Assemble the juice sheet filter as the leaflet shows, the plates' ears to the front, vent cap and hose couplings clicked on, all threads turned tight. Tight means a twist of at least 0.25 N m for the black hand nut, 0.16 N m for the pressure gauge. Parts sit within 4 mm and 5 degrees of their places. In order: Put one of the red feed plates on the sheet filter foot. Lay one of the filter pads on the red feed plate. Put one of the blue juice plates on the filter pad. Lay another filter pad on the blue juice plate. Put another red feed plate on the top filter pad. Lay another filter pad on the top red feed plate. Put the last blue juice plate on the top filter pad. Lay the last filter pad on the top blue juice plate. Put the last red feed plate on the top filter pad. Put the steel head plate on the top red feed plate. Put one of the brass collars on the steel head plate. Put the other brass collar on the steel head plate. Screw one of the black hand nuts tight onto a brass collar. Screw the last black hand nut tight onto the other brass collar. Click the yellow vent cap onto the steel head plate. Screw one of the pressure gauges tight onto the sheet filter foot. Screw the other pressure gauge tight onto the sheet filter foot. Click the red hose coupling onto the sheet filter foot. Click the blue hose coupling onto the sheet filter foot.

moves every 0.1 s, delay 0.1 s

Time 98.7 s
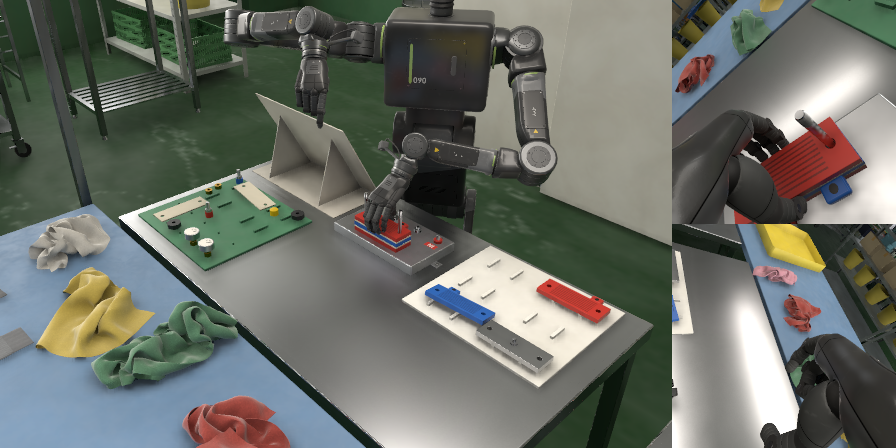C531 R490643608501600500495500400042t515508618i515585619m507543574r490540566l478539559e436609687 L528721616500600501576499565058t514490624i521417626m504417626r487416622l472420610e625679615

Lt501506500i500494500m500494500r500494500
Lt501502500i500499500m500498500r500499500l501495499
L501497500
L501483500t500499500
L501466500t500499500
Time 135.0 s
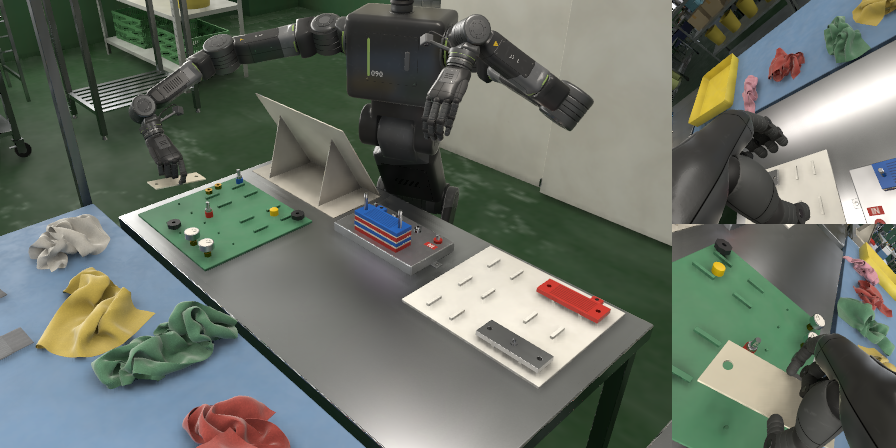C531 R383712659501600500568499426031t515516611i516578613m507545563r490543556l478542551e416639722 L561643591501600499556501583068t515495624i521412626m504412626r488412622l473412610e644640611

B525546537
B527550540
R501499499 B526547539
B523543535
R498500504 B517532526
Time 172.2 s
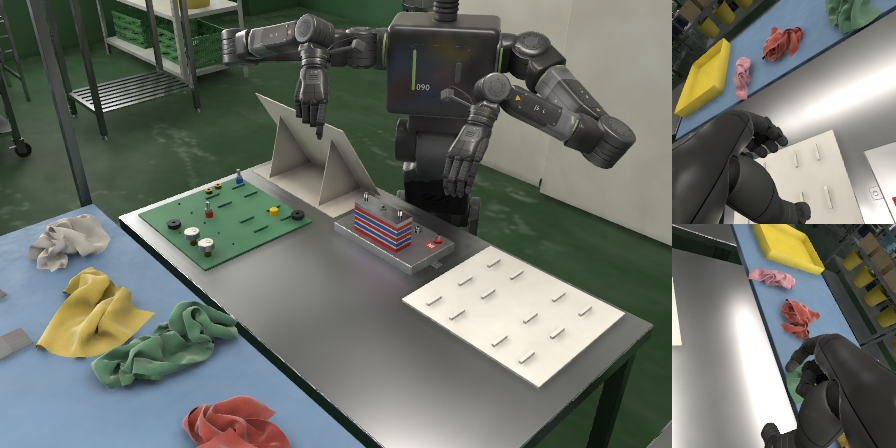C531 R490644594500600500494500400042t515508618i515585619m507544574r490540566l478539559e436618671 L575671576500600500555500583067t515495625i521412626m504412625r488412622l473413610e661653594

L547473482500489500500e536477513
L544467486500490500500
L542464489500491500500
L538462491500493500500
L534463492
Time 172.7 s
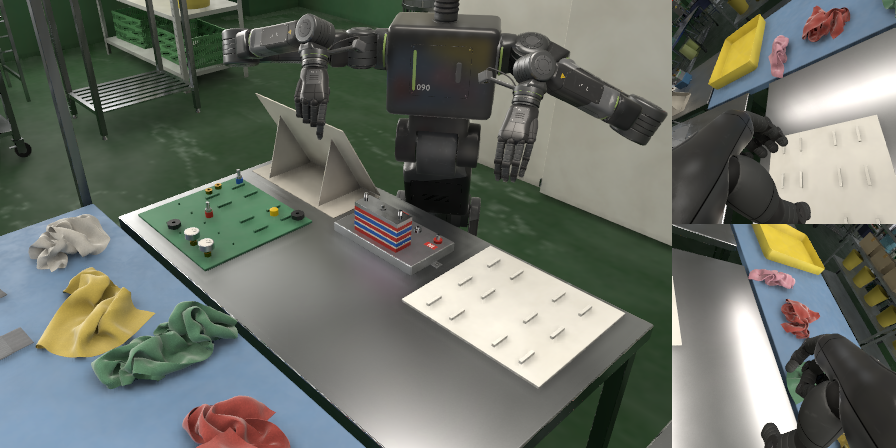C531 R490644594500600500494500400042t515508618i515585619m507544574r490540566l478539559e436618671 L597654569499600500540500591067t515495625i521412626m504412625r488412622l473413610e677641601

L528468494
L522473496
L514481498
L507491499
L502497500
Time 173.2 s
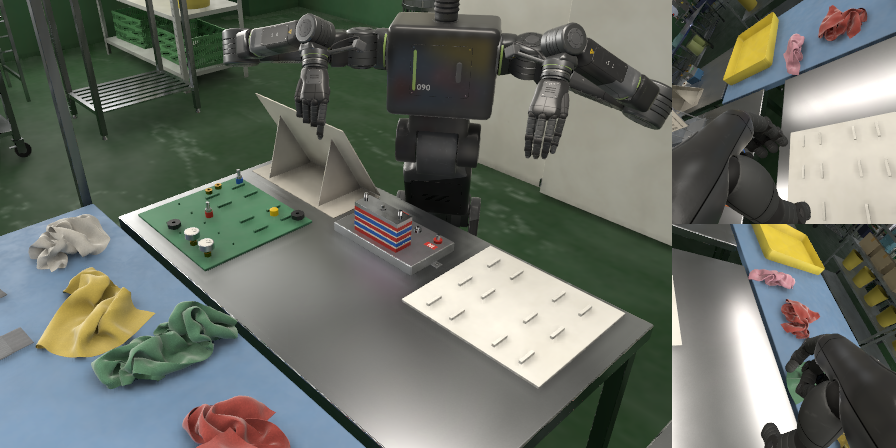C531 R491644594500600500494500400042t515508618i515585619m507544574r490540566l478539559e436618671 L607643566500600500540500592067t515495625i521412626m504412625r488412622l473413610e682636604

hold
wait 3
L499500500
hold
hold
hold
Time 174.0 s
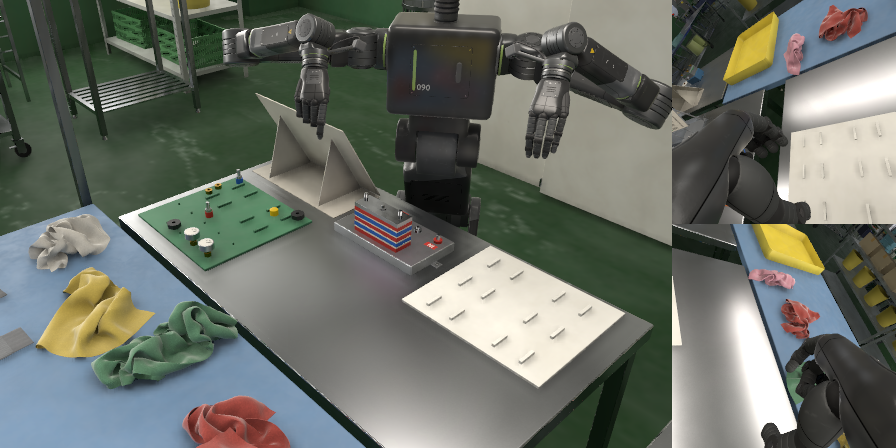C531 R491644594500600500494500400042t515508618i515585619m507544574r490540566l478539559e436618671 L606643566500600500540500592067t515495625i521412626m504412625r488412622l473413610e682636604

B500499499
B496493494
B488481484
B480469473
L493495509499500499500 B474460465
L494496507 B470453460
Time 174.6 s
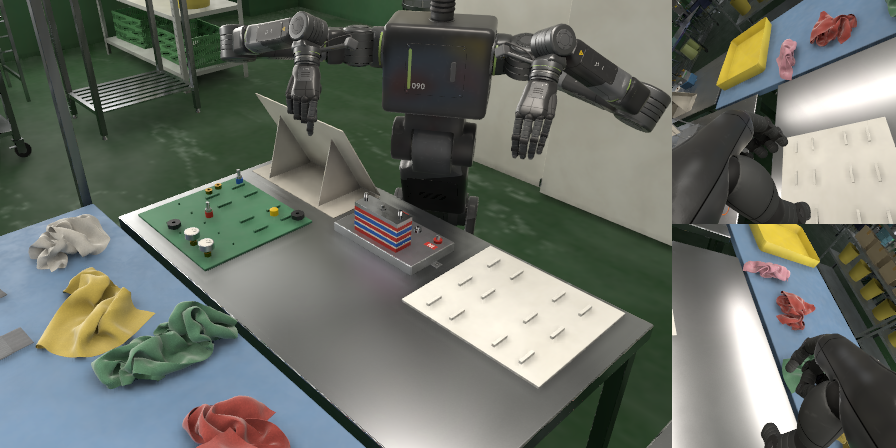C531 R475644610500600500487500401042t515508618i515585619m507544574r490540566l478539559e426618693 L589643574499600501547500588067t515495625i521412626m504412625r488412622l473413610e666635605

B470452460
B473457463
B478465470
B485476478
B493489490
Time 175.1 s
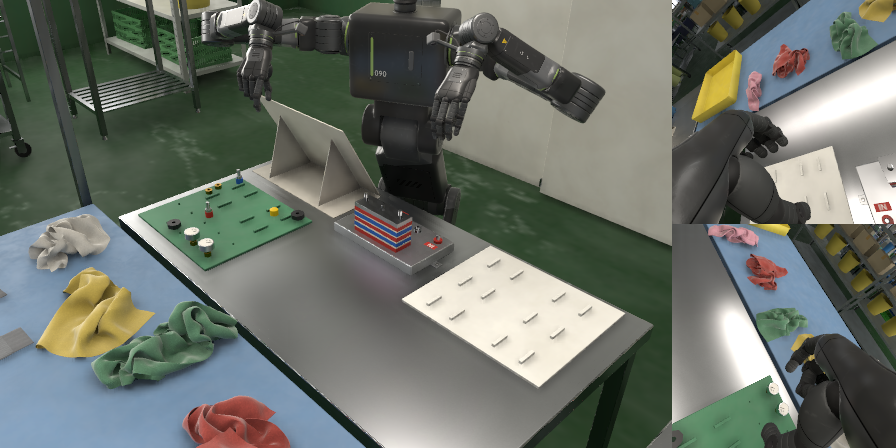C531 R450644642501600499475500403042t515508618i515585619m507544574r490540566l478539559e412618727 L558642592500600500557500582067t515495625i521412626m504412625r488412622l473413610e640636614

hold
hold
hold
hold
hold
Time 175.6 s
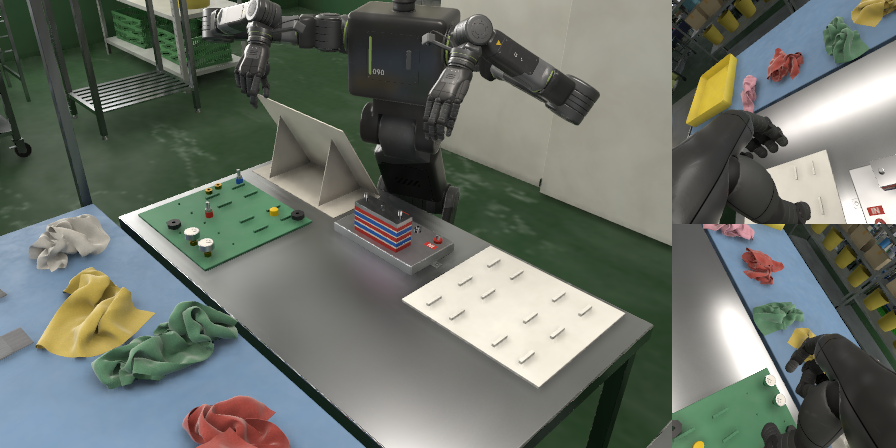C531 R450644642500600500474500403042t515508618i515585619m507544574r490540566l478539559e412618729 L558643591500600500558500582067t515495625i521412626m504412625r488412622l473413610e639636613

hold
hold
hold
hold
hold
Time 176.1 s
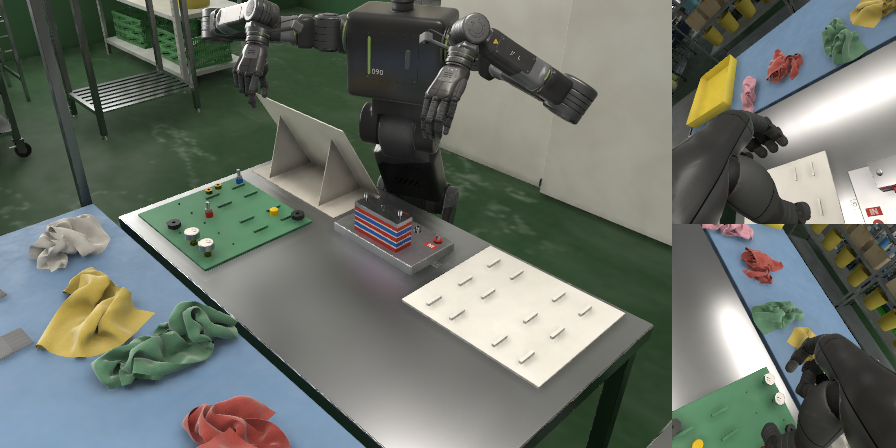C531 R449644643500600500474500403042t515508618i515585619m507544574r490540566l478539559e412618729 L557643592500600500558500582067t515495625i521412626m504412625r488412622l473413610e639636613

R482498500500499500500t500503494i500496493
R464497500500495500500t501510489i501491489
R450499502500484500500t501512490i501489490
R445502504500472500500t501505498i500501500
R442506507500466500500t500502499i500498498m500500499r500500499l501500499
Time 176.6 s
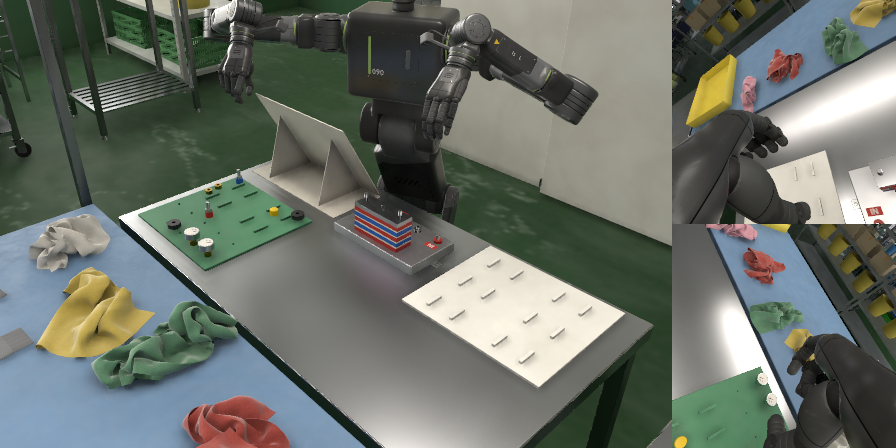C531 R435644643500600501489501401026t516519607i516575608m507544574r490540566l478539559e412621738 L557643592500600500558500582067t515495625i521412626m504412625r488412622l473413610e639636613

R443512511499464500500t500501499i500499499m500500501r500500501l501500500
R449520516499464501500t500501498
R455528520499464501500t501503499i501496500r500500501
R464535525500463501500t500501499i500497499m500500499r500500499
R472540528500463501500t501504499i501495498m500500497r500500497l500500498
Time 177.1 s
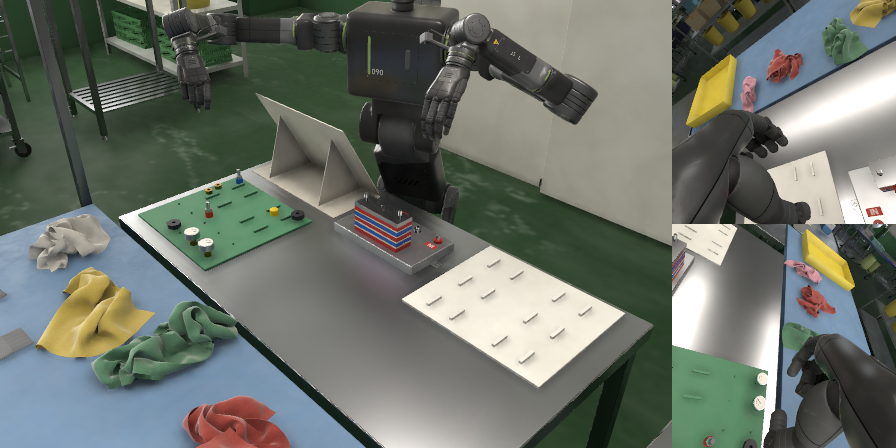C531 R408654650501600500550500413023t516521607i517573608m507544575r490540566l479539559e413625741 L557643592500600500558500582067t515495625i521412626m504412625r488412622l473413610e639636613

R479543531500463501500t501500500i500499500m499500500r499500500l499500500
R484544533500463501500t500499500i500498500m499500500r499500500l500501500e499506493
R489544534500464501500t500500501i500501501m500500502r500500501l500500501
R493543535500464500500
R498544537500463500500t500501500
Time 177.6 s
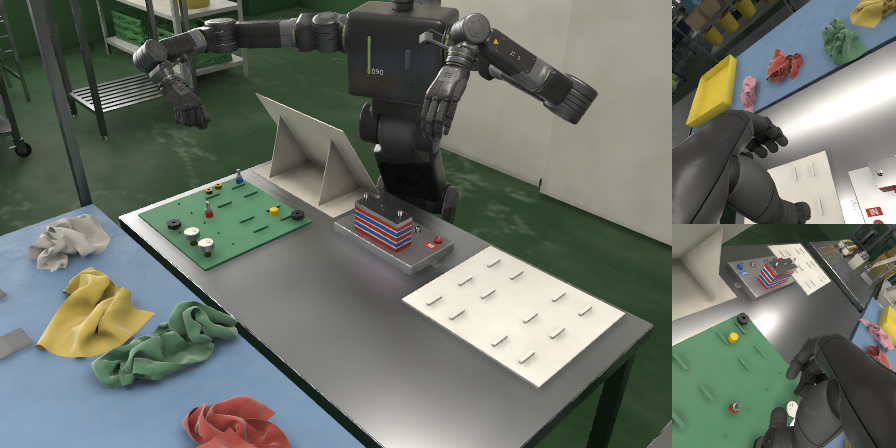C531 R398677667500600500592500461020t517522607i517571607m506544574r490540566l478539559e412629738 L557643592500600500558500582067t515495625i521412626m504412625r488412622l473413610e639636613

R502544538500465501500
R506543538500475501500
R508543538500486500500
R510544537500494500500
R510544534
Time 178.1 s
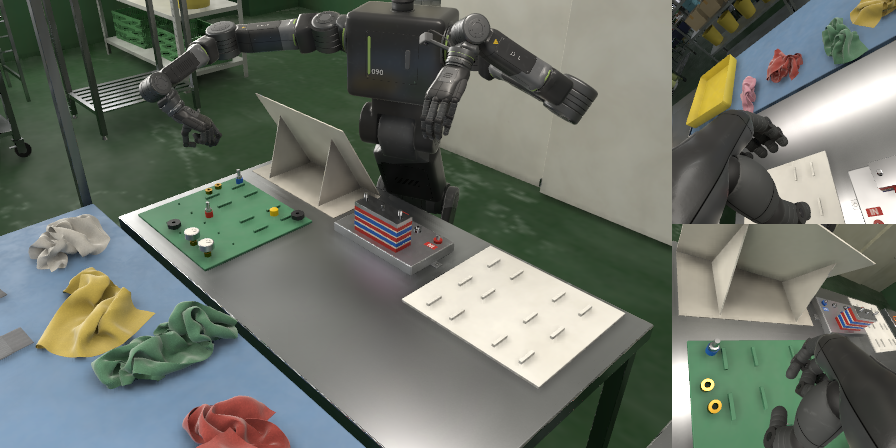C531 R400700686500600500600500504020t517523606i517571608m506544575r490540566l478539559e414633745 L557643592500600500558500582067t515495625i521412626m504412625r488412622l473413610e639636613

R509543528
R507542522
R504536514
R502528507
R501515502
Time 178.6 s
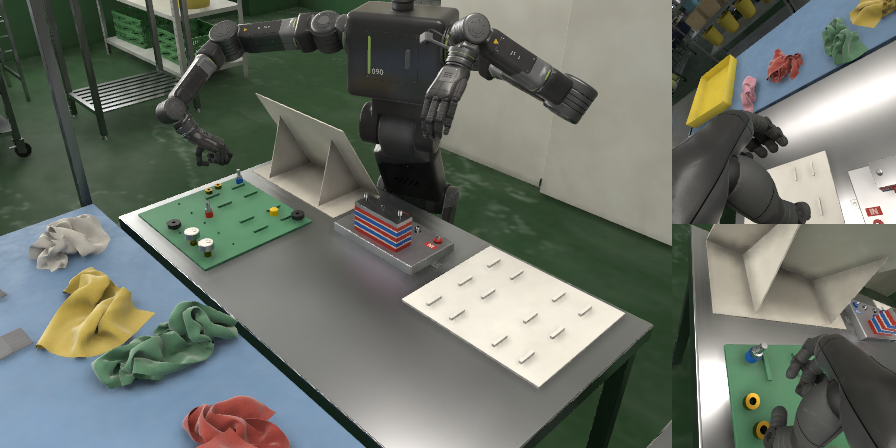C531 R403721698500600500600500505020t517523606i517571608m506544575r490540566l478539559e415636747 L557643592500600500558500582067t515495625i521412626m504412625r488412622l473413610e639636613

hold
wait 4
R501498499
hold
hold
hold
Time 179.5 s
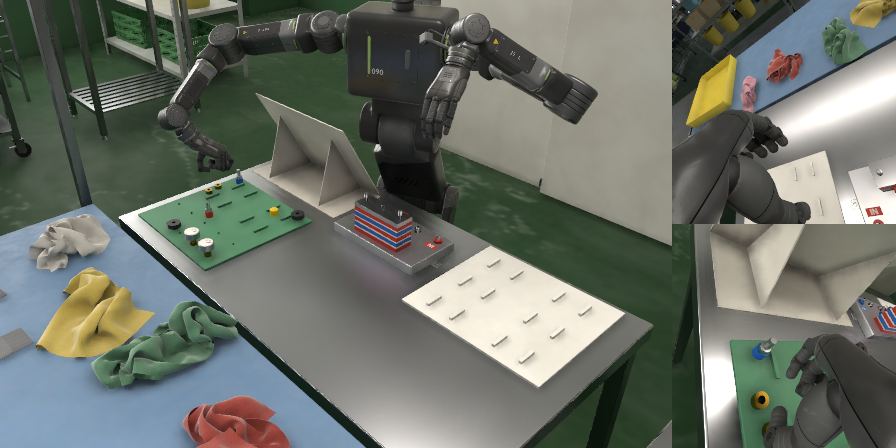C531 R403724698500600500600500505020t517523606i517571608m506544575r490540566l478539559e415636747 L557643592500600500558500582067t515495625i521412626m504412625r488412622l473413610e639636613

R502509500e499501495
R502520500
R501526500
R501525500
R501520500
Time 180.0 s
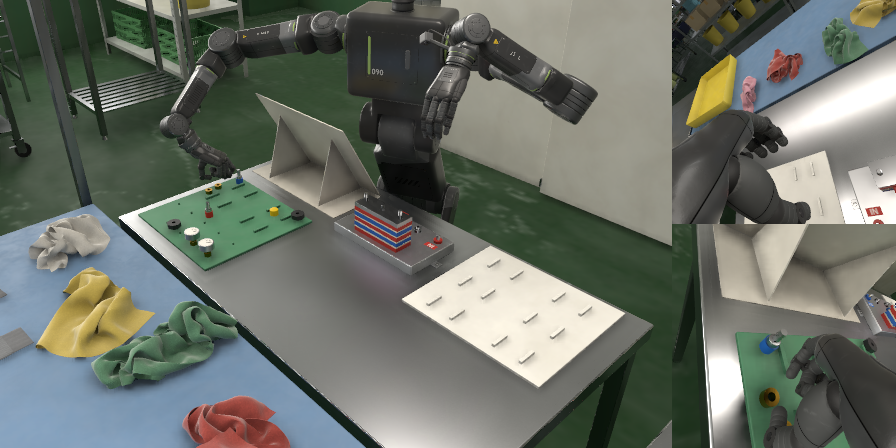C531 R404735698500600500600500505020t517523606i517571608m506544575r490540566l478539559e414640742 L557643592500600500558500582067t515495625i521412626m504412625r488412622l473413610e639636613

R501514500
hold
R501502500
hold
Rt501506500i501494500
Rt501511500i501489500
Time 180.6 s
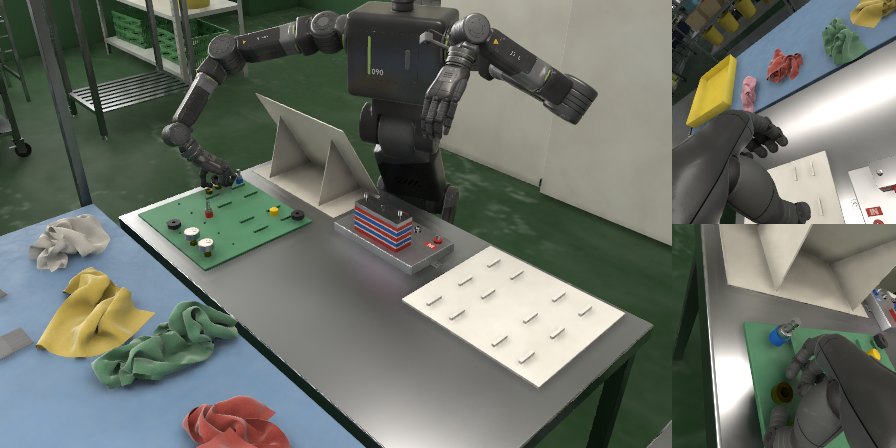C531 R404738698500600500600500505018t517524606i517570608m506544575r490540566l478539559e415643741 L557643592500600500558500582067t515495625i521412626m504412625r488412622l473413610e639636613

Rt501511500i501488500
Ri500495500
Rt499497499i500499498
Rt500498498i501496497m500500498r500500498l501500499
Rt500502497i501492496m500500497r500500497l501500497
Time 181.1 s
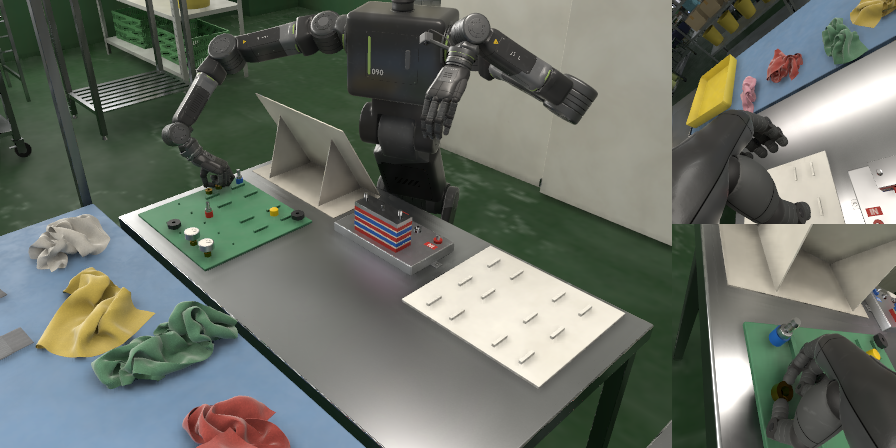C531 R404738698500600500600500505010t517528606i518562607m506544574r490540565l479539559e415643741 L557643592500600500558500582067t515495625i521412626m504412625r488412622l473413610e639636613

Rt501505497m500500497
Rt501508497i501492498m500500497r500500497l501500497
Rt501508497i502491497m500500497r500500497
R500495500m500500497l500500498
R500488500m500500497r500500497l500500498
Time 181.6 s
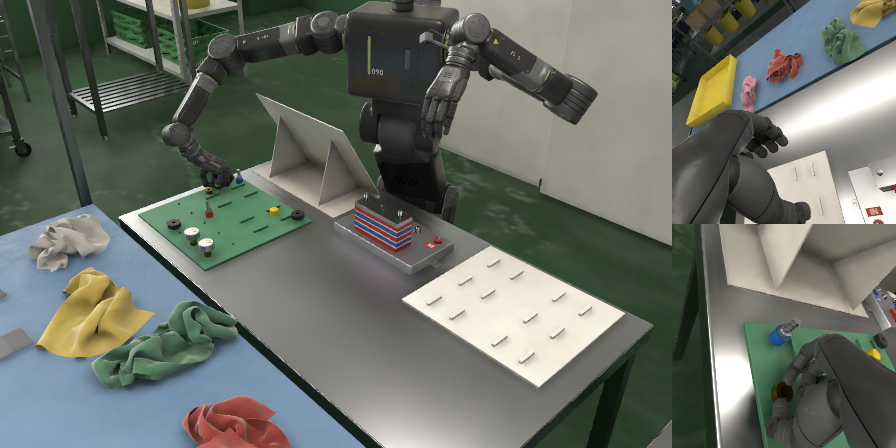C531 R404737698500600500600500505007t518530607i519561608m506544569r490540561l479539555e415642741 L557643592500600500558500582067t515495625i521412626m504412625r488412622l473413610e639636613

R501480500i501490495m500500497l500501498
R501474500
R501472500m500500497r500501498l500501498
R501475500
R501482500
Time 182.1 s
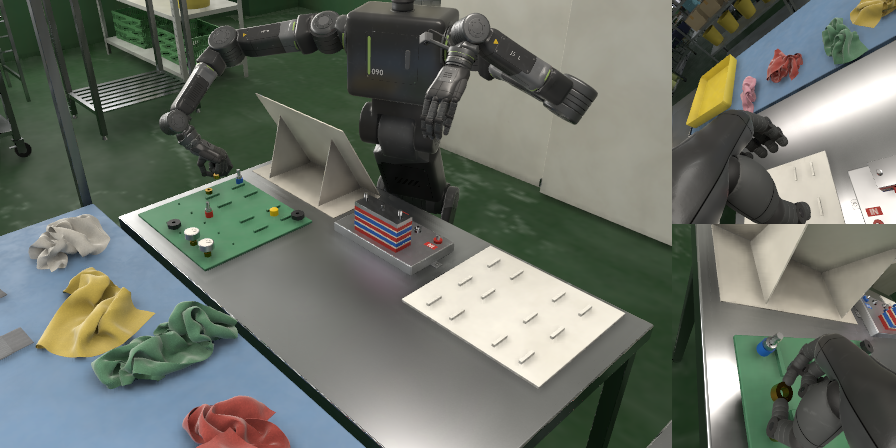C531 R403725698500600499600500505007t518530607i518561608m506544564r490541557l479540552e415637746 L557643592500600500558500582067t515495625i521412626m504412625r488412622l473413610e639636613

Rm500501498r499501499l500501499
hold
hold
R501499500r500502499
hold
R501489500
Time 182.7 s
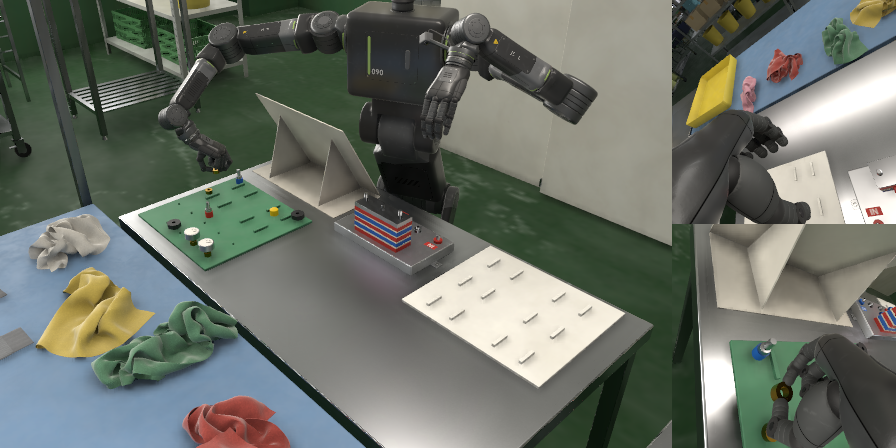C531 R403724698500600500600500505008t518530607i518561608m506545563r490543556l478541551e415636747 L557643592500600500558500582067t515495625i521412626m504412625r488412622l473413610e639636613

R501472500
R510465491
R525471477
R538483464
R542491459
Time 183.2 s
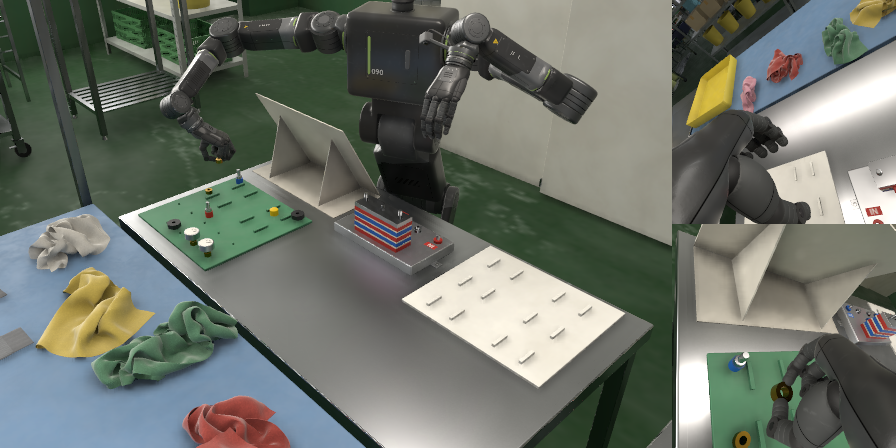C531 R412712690500600500600500505008t518530607i518561608m506545563r490543556l478541551e415633749 L557643593500600500558500582067t515495625i521412626m504412625r488412622l473413610e639636613

R543494458e496505479
R543493459
R544490460
R544488462500501500500
R543486462500503500500
